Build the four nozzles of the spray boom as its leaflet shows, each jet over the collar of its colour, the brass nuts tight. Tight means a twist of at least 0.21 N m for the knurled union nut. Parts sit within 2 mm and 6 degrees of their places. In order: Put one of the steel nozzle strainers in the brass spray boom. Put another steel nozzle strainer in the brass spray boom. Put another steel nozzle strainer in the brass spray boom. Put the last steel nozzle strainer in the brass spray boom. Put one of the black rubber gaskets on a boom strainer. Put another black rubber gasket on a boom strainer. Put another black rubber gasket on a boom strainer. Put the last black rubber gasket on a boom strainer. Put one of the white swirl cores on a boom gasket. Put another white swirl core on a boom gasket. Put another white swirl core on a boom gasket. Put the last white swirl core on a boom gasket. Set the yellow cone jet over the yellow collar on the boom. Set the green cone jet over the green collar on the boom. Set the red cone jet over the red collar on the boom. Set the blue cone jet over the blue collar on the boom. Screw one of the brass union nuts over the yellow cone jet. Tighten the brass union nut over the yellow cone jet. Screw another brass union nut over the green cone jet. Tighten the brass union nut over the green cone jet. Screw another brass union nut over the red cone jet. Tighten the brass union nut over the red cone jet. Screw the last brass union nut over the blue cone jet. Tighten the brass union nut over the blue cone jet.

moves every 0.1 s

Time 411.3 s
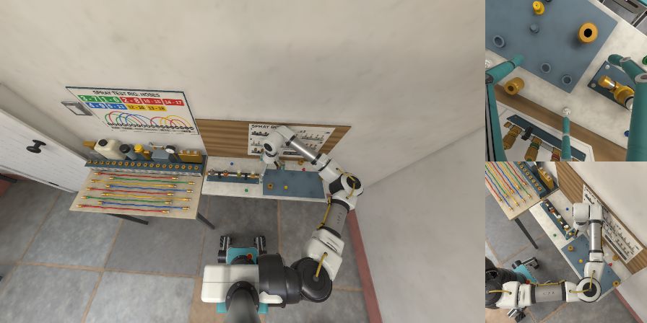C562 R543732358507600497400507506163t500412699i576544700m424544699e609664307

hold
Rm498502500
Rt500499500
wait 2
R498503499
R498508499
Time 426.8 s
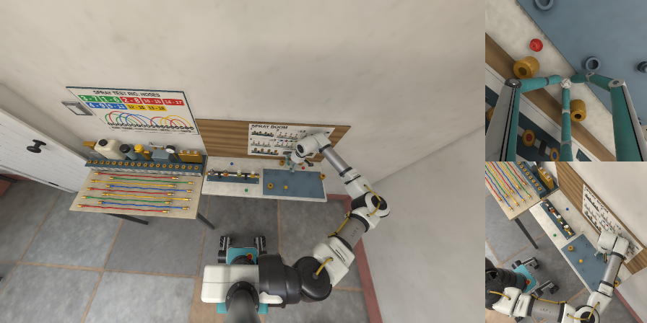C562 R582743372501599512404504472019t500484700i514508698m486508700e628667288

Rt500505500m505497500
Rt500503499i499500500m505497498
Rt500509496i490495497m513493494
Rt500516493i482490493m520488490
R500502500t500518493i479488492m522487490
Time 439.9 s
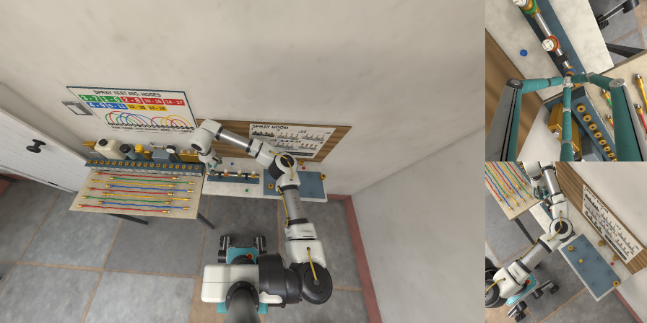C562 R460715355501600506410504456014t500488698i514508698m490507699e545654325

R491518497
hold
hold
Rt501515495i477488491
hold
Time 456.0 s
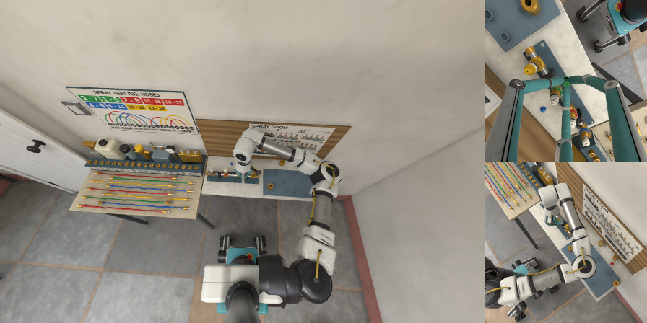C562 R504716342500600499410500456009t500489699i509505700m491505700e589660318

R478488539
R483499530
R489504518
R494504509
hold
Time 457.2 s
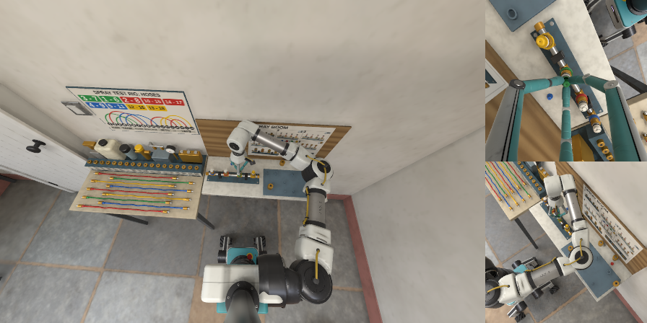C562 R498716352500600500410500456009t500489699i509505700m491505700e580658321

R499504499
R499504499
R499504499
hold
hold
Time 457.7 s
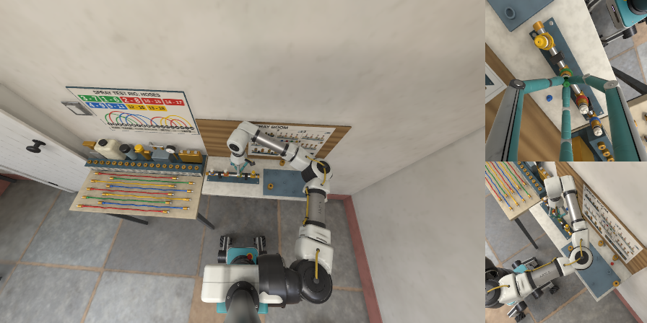C562 R498718352500600500410500456009t500489699i509505700m491505700e580659321

hold
Rt500503499i496497498m504497498
Rt500501500i499499500m501499500
Rt500499500i501500500m499500500
Rt500499500i501501500m499501500
Rt500498500i502501500m498501500
Rt500497500i502501500m498501500
Rt500495500i504503500m496503500
hold
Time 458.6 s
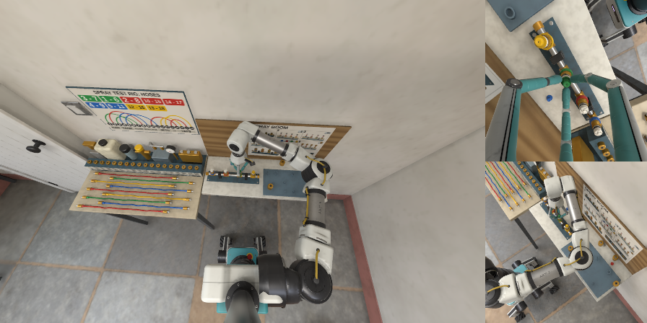C562 R498718352500600500410500456020t500484700i514508700m486508700e580659321

Rm498501500
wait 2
R499495499
R499491499
R499484499
R502480499t500498500i502501500m498501500
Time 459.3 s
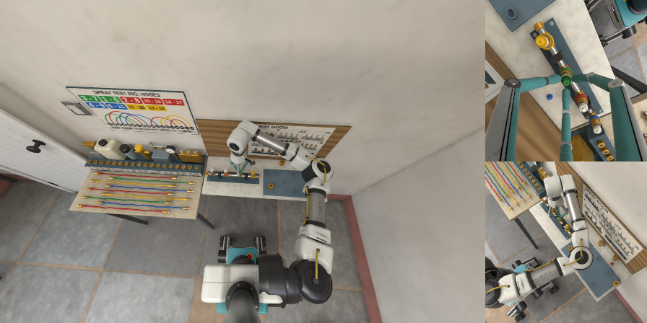C562 R498716352500600500410500456022t500483700i515509700m485509700e580658321

R512479501
R525482503500499500500
R542487506501498500500
R555493508501497500500
R563498509501497500500
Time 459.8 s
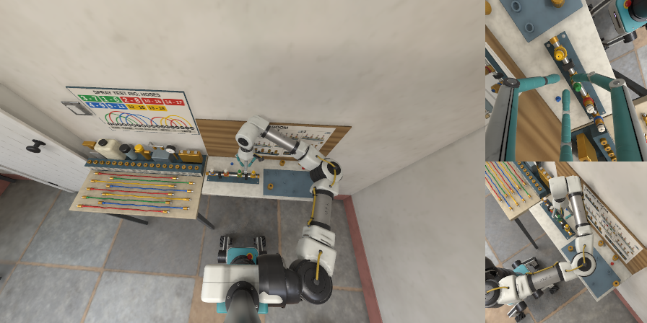C562 R511709354500600501411500455026t500481700i517510700m483510700e590655318

R565502509501497500500
R565506509501497499500
R564510509501497499500
R563514509501497499500
R562517509502496499500e540505469
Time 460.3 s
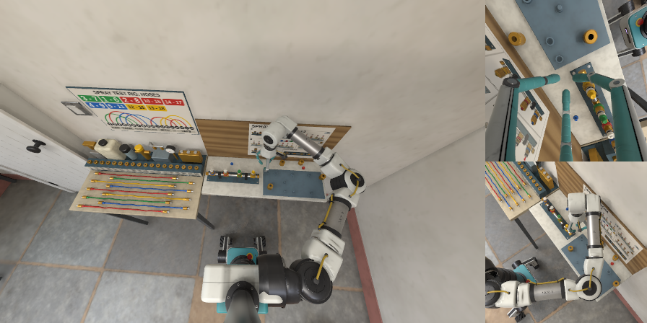C562 R538712358500600502413501451026t500481700i517510700m483510700e609657307

R562518509502496499500e537505469
R562519509502496499500e535505468
R563520509
R563520509501497499500
R562520509502497499500
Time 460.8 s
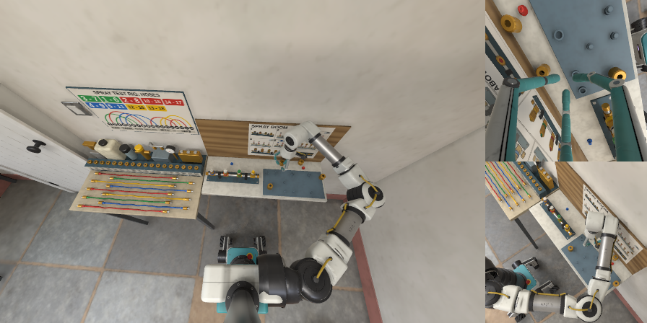C562 R561720362500600504415502447026t500481700i517510700m483510700e623659294

R562519509502496499500
R562520509502497500500
R562519509502497500500
R558519508501497499500
R553519508501497499500
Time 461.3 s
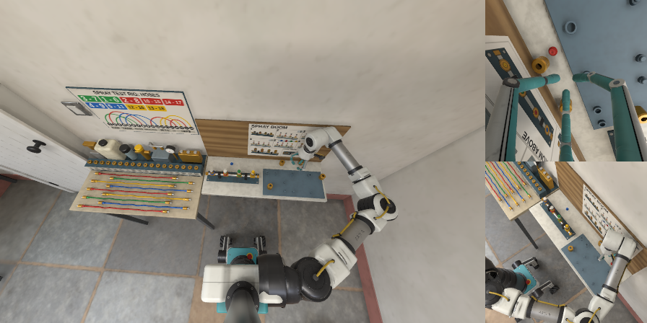C562 R590730367500600506418503442026t500481700i517510700m483510700e631662284

R540519506
R527518503
R514512501
hold
hold
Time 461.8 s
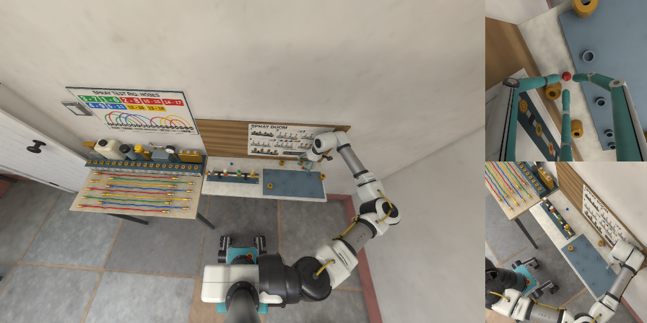C562 R601737369500600506419504441026t500481700i517510700m483510700e632664281

hold
hold
R500504499
R500509499
R500512499
R500510500
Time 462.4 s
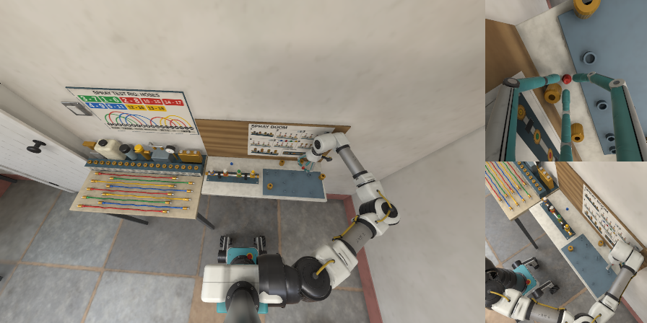C562 R602739369501600506419504441026t500481700i517510700m483510700e632665281

R499507499
R499505499
hold
R499501499
hold
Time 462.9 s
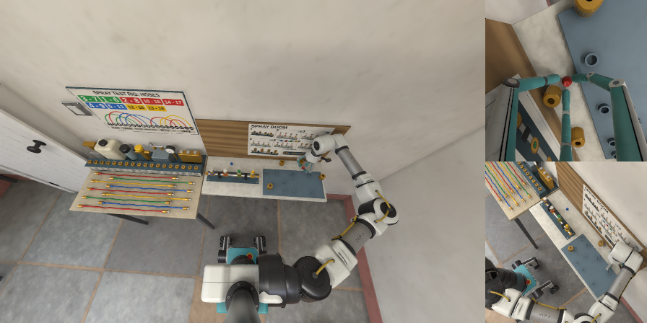C562 R602742369501600506419504441025t500481700i515509699m483510700e632665281

Rt500505500i496498500m505497500
hold
Rt500505500i496498501m505497500
Rt500505500i496498501m505497500
Rt500505500i496497500m505497500
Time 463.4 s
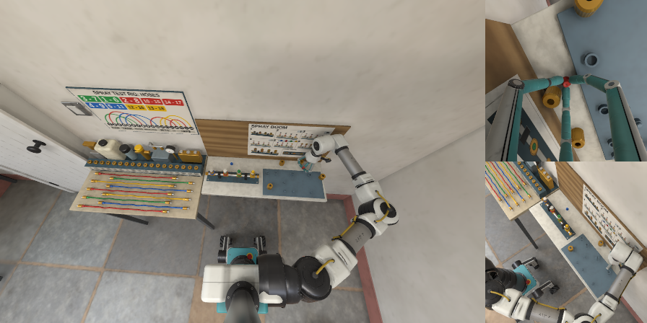C562 R602742369501600506419504441011t500488700i510506700m490506700e632666281

Rt500505500i494497500m506497500
Rt500502500i497498499m503498499
Rt500505498i493496497m508496497
R498495499m508496496
R495487498
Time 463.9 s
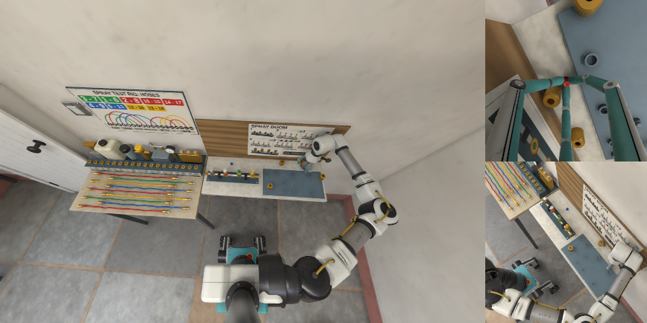C562 R602742369501600506419504441008t500489700i509505700m491505700e632665281

R485479497m507496497
R470474495e497491506
R454473494
R442473492
R435474491
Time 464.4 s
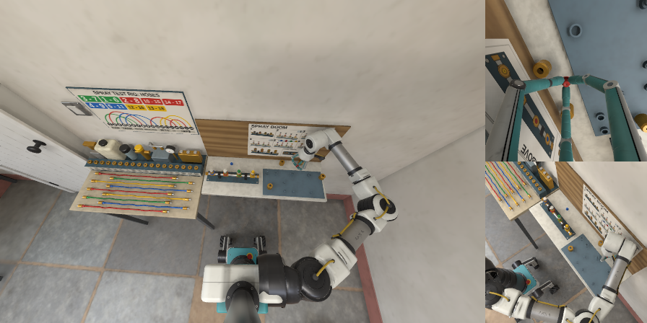C562 R589733368501600507419505441008t500489700i509505700m491505700e630662284

R432475490
R431475491
R431475490
R430475490
R431475490e470491531
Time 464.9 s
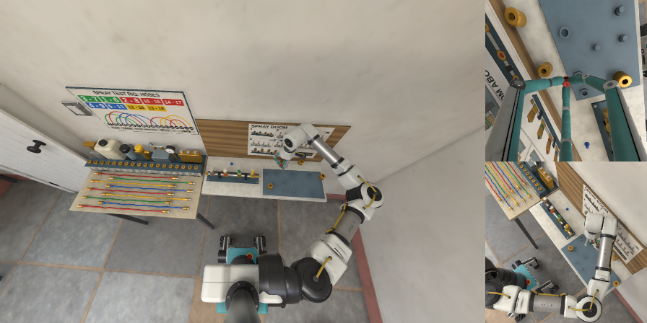C562 R558722364501600507419505441008t500489700i509505700m491505700e621661296

R431475491
R431475490499500501500
R431475490
R431475490
R430476490499500500500
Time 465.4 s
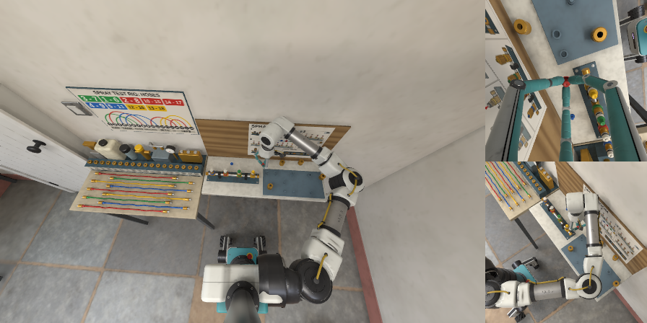C562 R530712360500600506419504441008t500489700i509505700m491505700e606656309

R429479490
R429484490
R428489490
R428494490
R427497490m506495497
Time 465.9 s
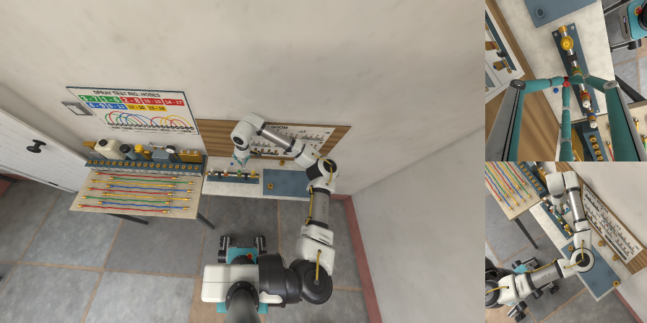C562 R500707356501600505419503441008t500489700i509505700m491505700e583653321

R430502490
R435509491500500501500
R449517492
R467524495
R484522497
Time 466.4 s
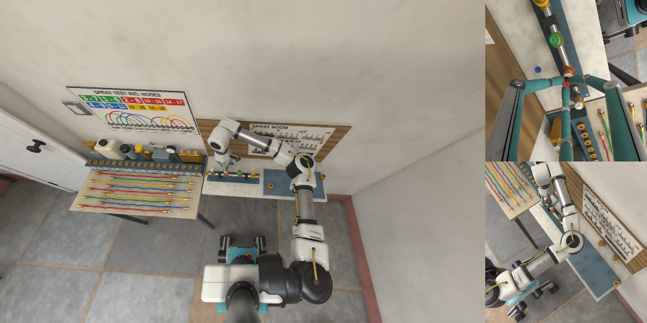C562 R480712354500600504419503441008t500489700i509505700m490505700e563654325

R495514498
hold
R499501499
hold
hold
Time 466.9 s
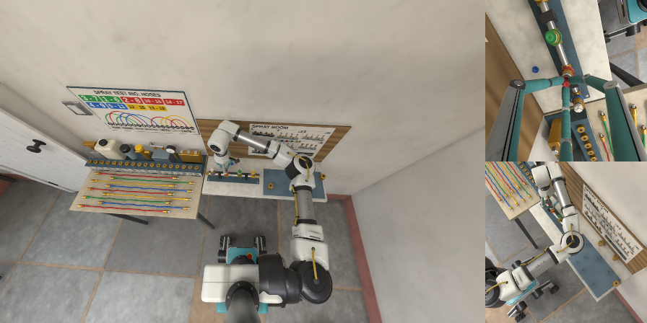C562 R478716354500600505419503441008t500489700i509505700m490505700e563657325

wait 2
R499500499500500499500
R500501499
R500502499
R499503499
R499504499
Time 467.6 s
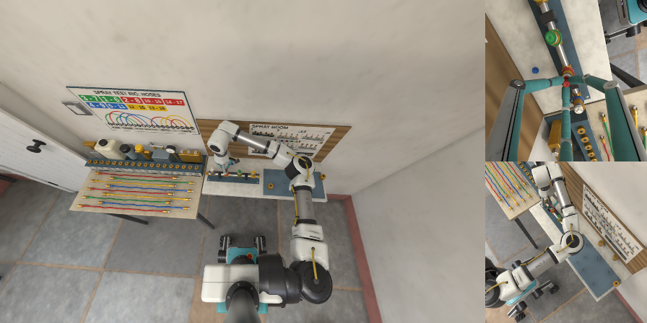C562 R479716354501600505419503441008t500489700i509505700m490505700e562657325

R499505499
hold
Rt500505498m506497498
hold
hold
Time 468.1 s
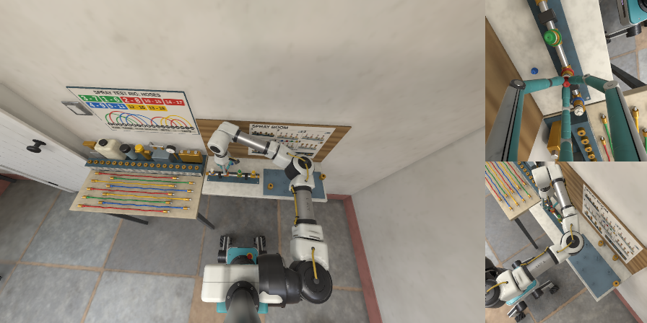C562 R478718354501600505419503441008t500490699i509506700m491505700e563658325

Rt500502499i497498499m503498499
Rt500500501i500499500m500499500
Rt500499500i501500500m499500500
Rt500499500i501501500m499501500
Rt500498500i502501500m498501500
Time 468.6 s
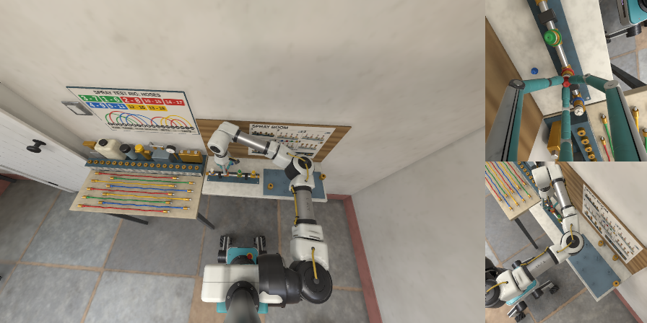C562 R479718354501600505419503441012t500488700i510506700m489506700e563658325

Rt500497500i503502500m498501500
Rt500495500i505503500m496503500
Rm497502499
Ri502501499
Ri500500499
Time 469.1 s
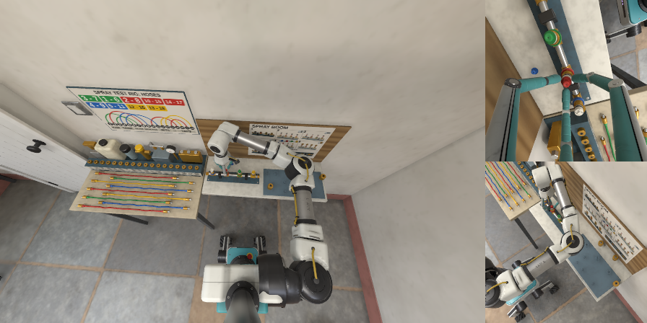C562 R479718354501600505419503441022t500483700i516509700m485508700e563658325

R499497499
R499493499
R499488499
R499482498
R501481505501501500500t500498499i502501500m498501500
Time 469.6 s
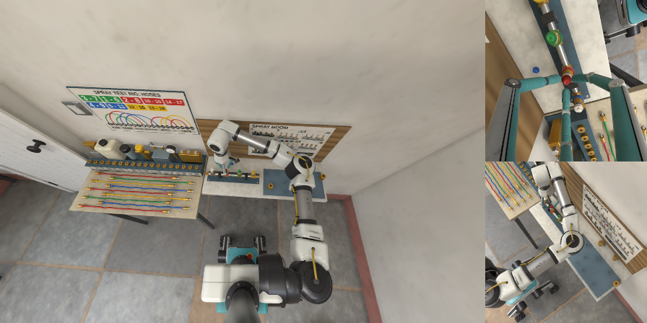C562 R479714353501600505419503441022t500482700i515509699m485508699e562656325

R504485516502503500500
R509496529504505500500t500499500
R513508541507508500500
R515521546509510501500
R514533544510512501500
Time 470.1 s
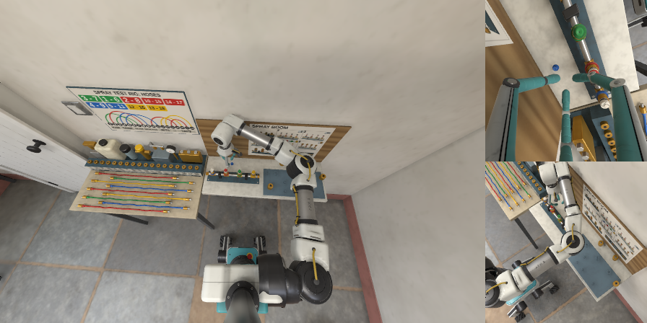C562 R483716368501599512414507450026t500481700i517510699m483509699e564654325

R511543535509510501500
R507548522
R503545512504503500500
R501538504
R499526501
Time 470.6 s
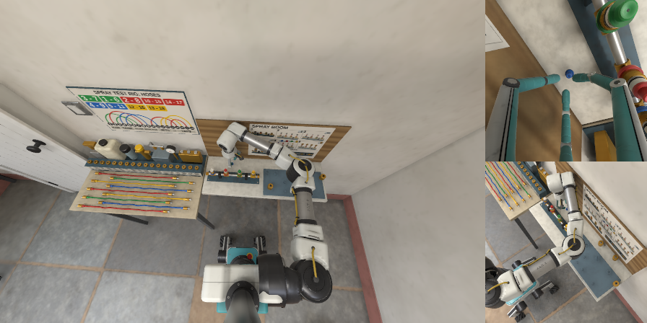C562 R486734377502598519410510457026t500481700i517510699m483509699e565663324

hold
hold
hold
hold
R499506498
R499512498
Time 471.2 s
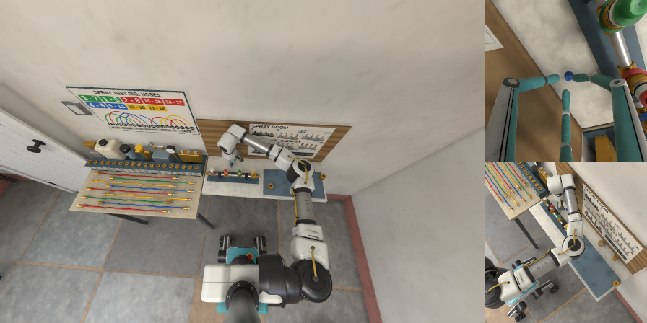C562 R486737377501598519410510457026t500481700i517510699m483509699e565665324

R499515498
R499512499
R499508499
R499505499
hold
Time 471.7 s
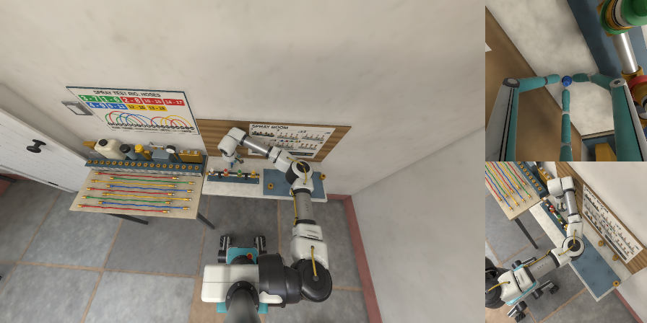C562 R486742377502598519410510457026t500481700i517510699m483509699e565668324

hold
hold
Rt500505500i496498500m504498500
hold
Rt500505500i496498500m504498500
Rt500505500i496498500m504498500
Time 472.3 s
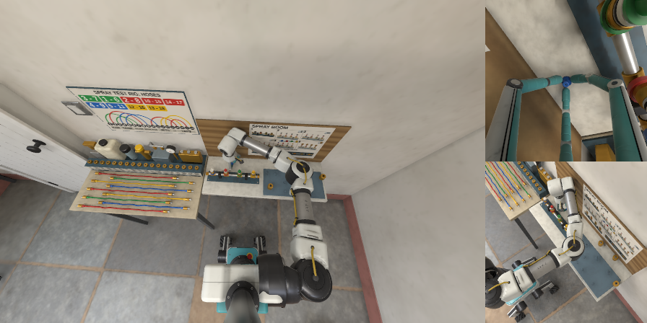C562 R486742377501598519410510457017t500486700i513508699m487507699e565668324

Rt500505500i496498500m504498500
Rt500505500i496498500m504498500
Rt500501500i496497500m501500500
Ri496497500
Rt500505498i496498498m505497498
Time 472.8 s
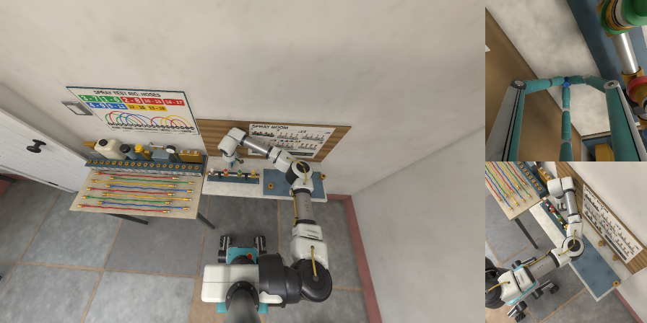C562 R486742377501598519410510457010t500489700i510506700m489507700e565668324

Rt500507498i496498498m507496498
R500496499i495497498m507496498
R499487499
R499474499i494496498
R499458499t500504499
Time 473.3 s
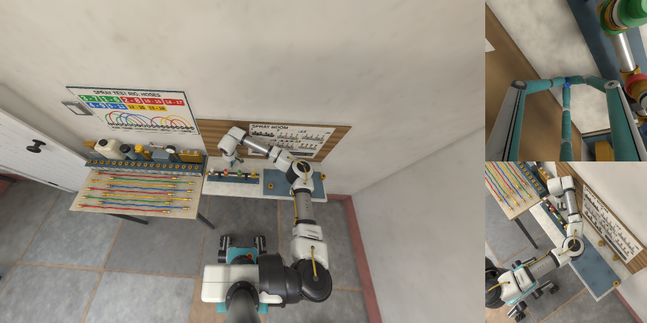C562 R486740376502598519410510457009t500491700i510506700m490507700e565666324

R499445499
R499435498
R497434490
R495438476499500500500
R491452459498500500500
